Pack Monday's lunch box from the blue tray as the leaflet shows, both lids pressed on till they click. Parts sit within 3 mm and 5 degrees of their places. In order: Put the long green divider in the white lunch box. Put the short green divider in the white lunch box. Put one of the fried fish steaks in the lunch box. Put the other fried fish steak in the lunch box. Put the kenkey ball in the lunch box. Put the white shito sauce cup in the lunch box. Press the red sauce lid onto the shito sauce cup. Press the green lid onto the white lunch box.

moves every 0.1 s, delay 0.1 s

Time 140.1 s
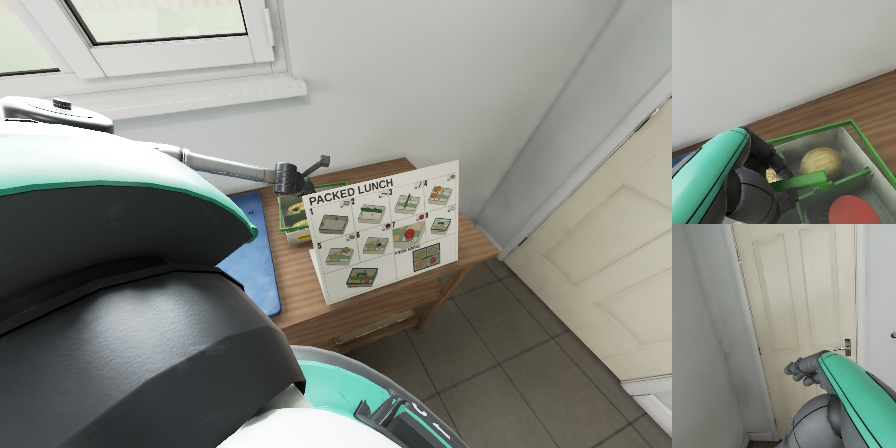C548 R607518295510559580595469511096t515488623i521606624m504606625r487607622l472604602e599490173 L484624389536592513532501405000t516462623i518440625m507455563r490457556l478459551e410538322 E540548

L499496500t504481493i501519493
L500494500
L500493500t506481493i502520492
L500494499
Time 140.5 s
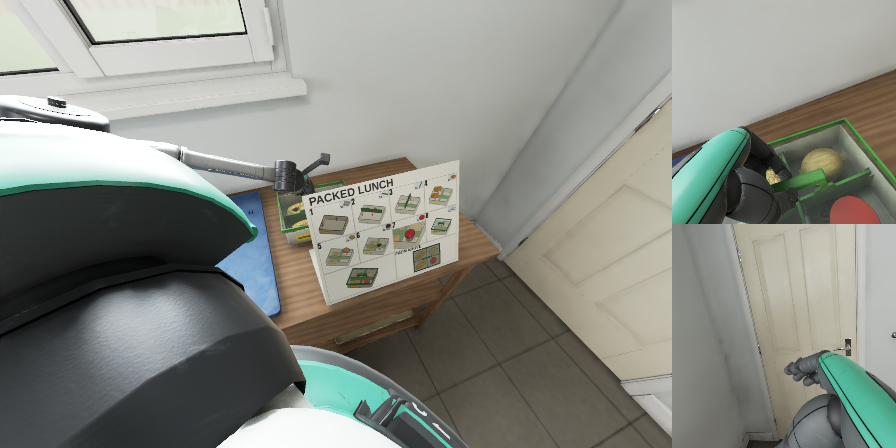C548 R607518295510559580595469511096t515488623i521606624m504606625r487607622l472604602e599490172 L484622388535593512532500405000t516462624i516439625m507455563r490457556l478459551e409537321 E540548

L500496499
Lt502481492
hold
hold
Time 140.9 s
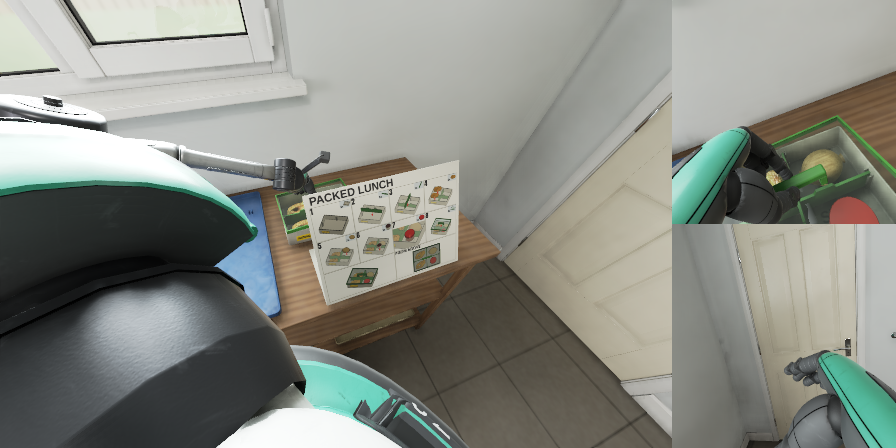C548 R607518295510559580595469511096t515488623i521606624m504606625r487607622l472604602e599490172 L484621388535593513532501405000t518462624i518439625m507455563r490457556l478459551e409537321 E540548

L500499500501501500500
L500499499
L499500499501502501500
L499500499501502502500
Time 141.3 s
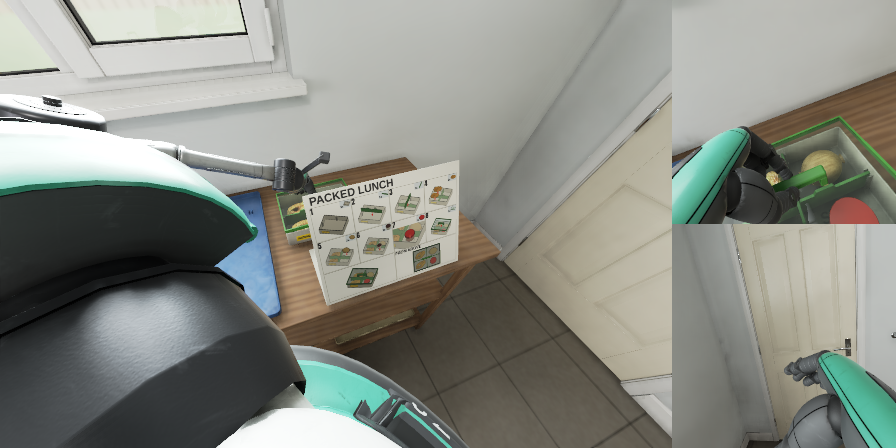C548 R607518295510559580595469511096t515488623i521606624m504606625r487607622l472604602e599490172 L484621388535593513531501405000t518462624i518439626m507455563r490457556l478459551e409537321 E540548

L499500499502502502500
L500500499502502501500
L500500499502502501500
hold
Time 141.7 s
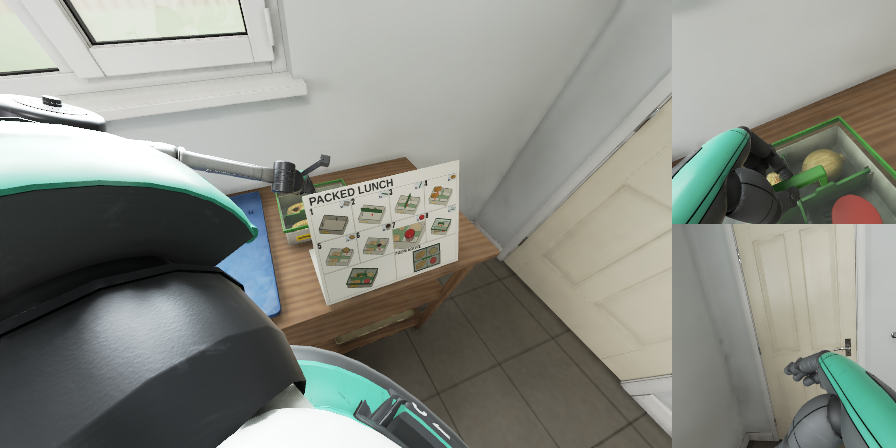C548 R607518295510559580595469511096t515488623i521606624m504606625r487607622l472604602e599490172 L483622388534593514528504404000t518462624i518439626m507455563r490457556l478459551e409537320 E540548

L500500499501501501500
hold
hold
L500499500
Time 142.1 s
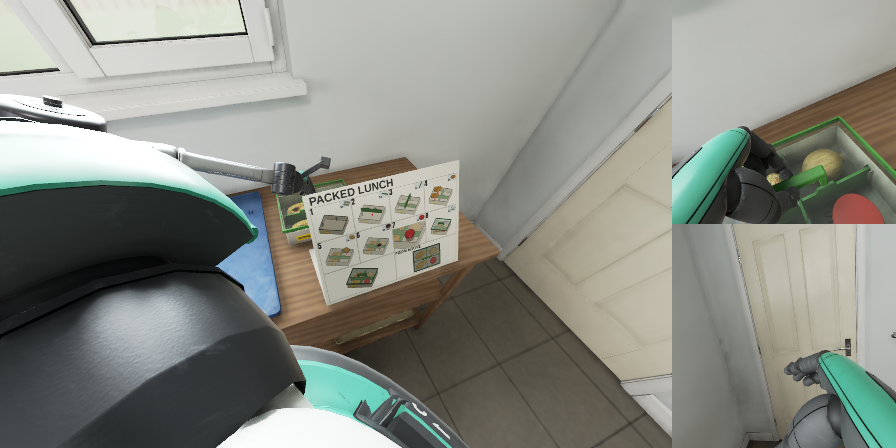C548 R607518295510559580595469511096t515488623i521606624m504606625r487607622l472604602e599490172 L483622388533593515527506404000t518462624i518439626m507455563r490457556l478459551e409537320 E540548

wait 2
L500500500
L500501500500499500500
L500501499500498500500
L500501499
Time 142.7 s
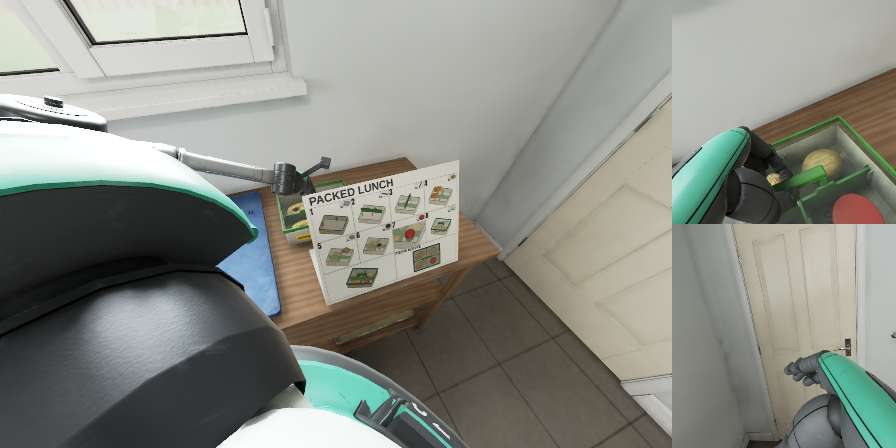C548 R607518295510559580595469511096t515488623i521606624m504606625r487607622l472604602e599490172 L483622388533593515527506404000t518462624i518439626m507455563r490457556l478459551e409537321 E540548

L500501499500499500500
hold
hold
hold
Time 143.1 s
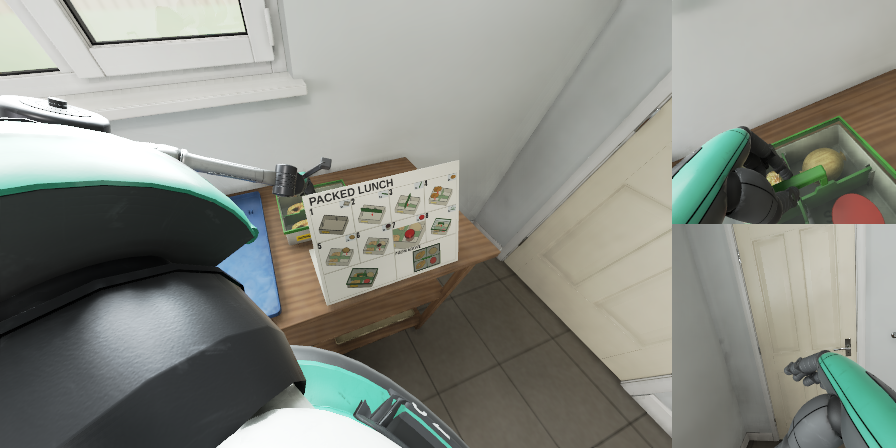C548 R607518295510559580595469511096t515488623i521606624m504606625r487607622l472604602e599490172 L483623388533593515529506404000t518462624i518439626m507455563r490457556l478459551e409537321 E540548

L500500500500499500500
hold
L500501500501499500500
L500502500
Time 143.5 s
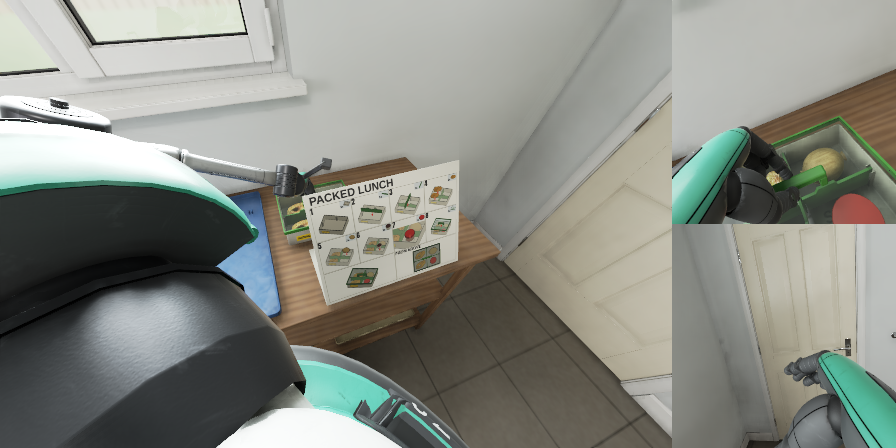C548 R607518295510559580595469511096t515488623i521606624m504606625r487607622l472604602e599490172 L483623388532593516530506405000t518462624i518439626m507455563r490457556l478459551e409537321 E540548

L500503499
L500503499
L500504499
L500504500
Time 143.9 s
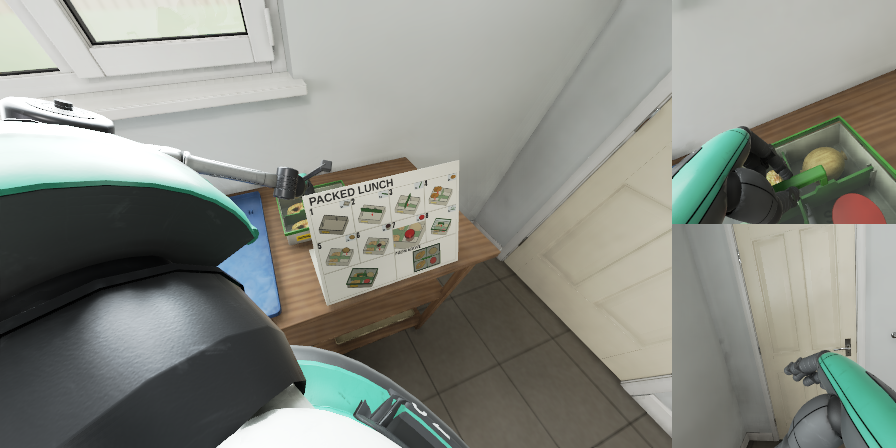C548 R607518295510559580595469511096t515488623i521606624m504606625r487607622l472604602e599490172 L483624388532593517530506405000t518462624i518439626m507455563r490457556l478459551e410538321 E540548

L500503500
hold
hold
hold
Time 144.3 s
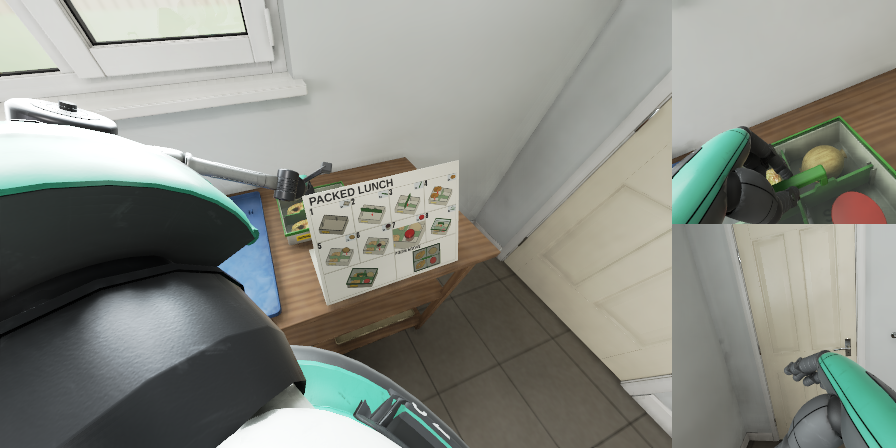C548 R607518295510559580595469511096t515488623i521606624m504606625r487607622l472604602e599490172 L483625388532593517530507405000t518462624i518439626m507455563r490457556l478459551e410538322 E540548

L500503500t503472487i504531485m500500501
L500505501t504466481i506537479
L500507501t504465481
L500509500t504464480
L500511501m500500499
L500513501i508536481
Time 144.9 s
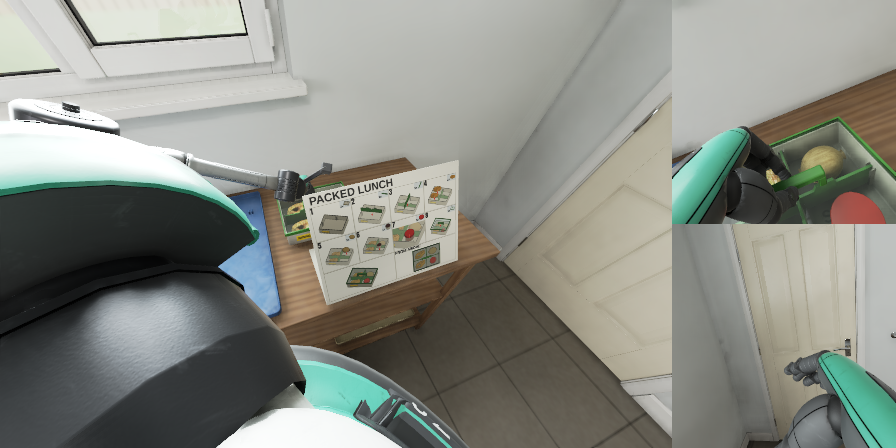C548 R607518295510559580595469511096t515488623i521606624m504606625r487607622l472604602e599490173 L484625388533593518530507405000t517461623i516440625m507455563r490457556l478459551e410539323 E540548

L500515501t504464480i508536479
L500517501
hold
hold
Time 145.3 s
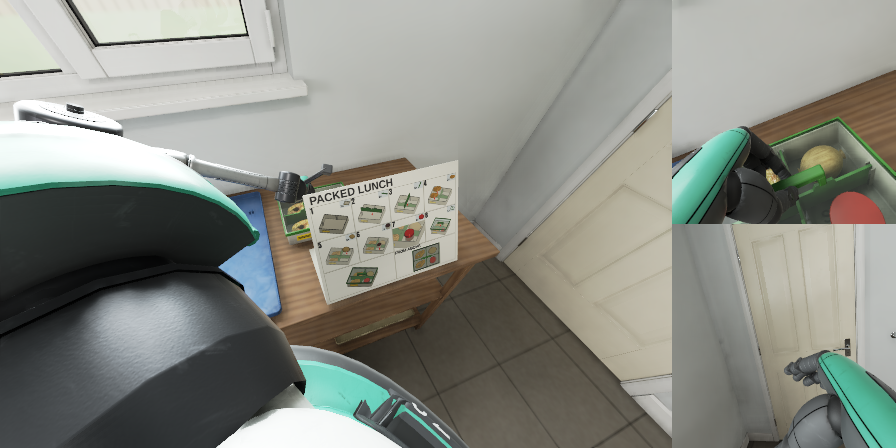C548 R607518295510559580595469511096t515488623i521606624m504606625r487607622l472604602e599490174 L484626389533593518530508405000t517461623i516440625m507455562r490457556l478459551e411539324 E540548

hold
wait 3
L499511501
L499506501
L498503501
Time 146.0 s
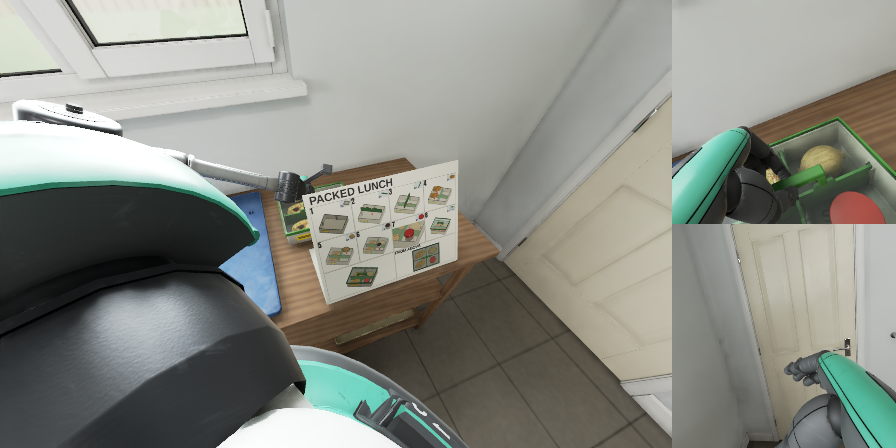C548 R607518295510559580595469511096t515488623i521606624m504606625r487607622l472604602e599490173 L484626389533593518530508405000t517461623i516439625m507455562r490457556l478459551e411539323 E540548

L498500500
L498499500
L498499500
hold
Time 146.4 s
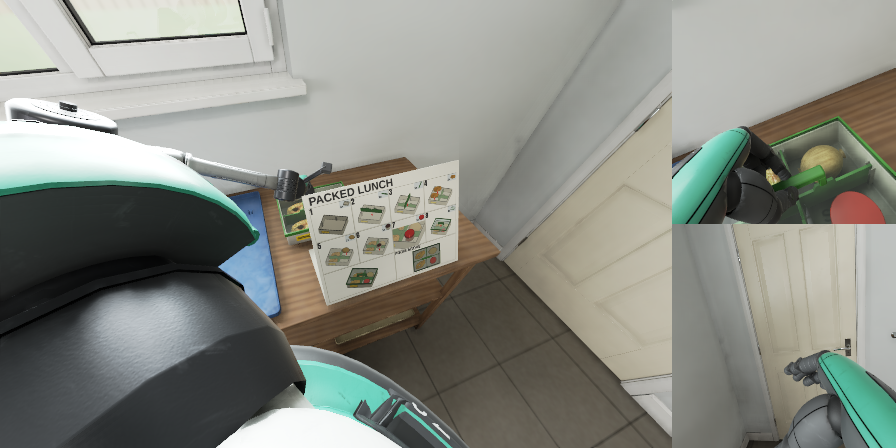C548 R607518295510559580595470511096t515488623i521606624m504606625r487607622l472604602e599490172 L483625388533593517530506405000t517461624i516440625m507455562r490457556l478459551e410538322 E540548

hold
Lt502480492i504520492
Lt499500500i500501500
Lt500501500i499499500
L499500500t499501500i499499500
Lt499501499i499499499
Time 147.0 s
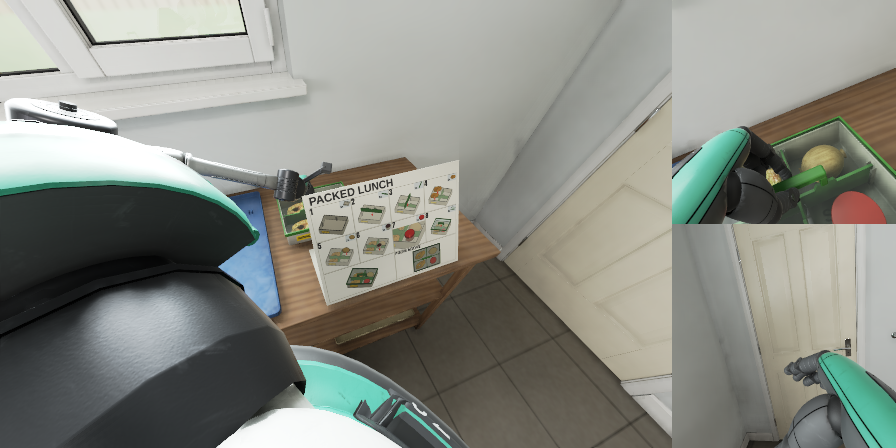C548 R607518295510559580595469511096t515488623i521606624m504606625r487607622l472604602e599490172 L483625388532593517530506405002t517464624i516438626m507455562r490457556l478459551e410538322 E540548

Lt500502499i500498499
Lt499512500i499491500m500501504r500501504l500501503
Lt499519500i500485500
Lt499519501i500484501m500500506r500502507l501502506
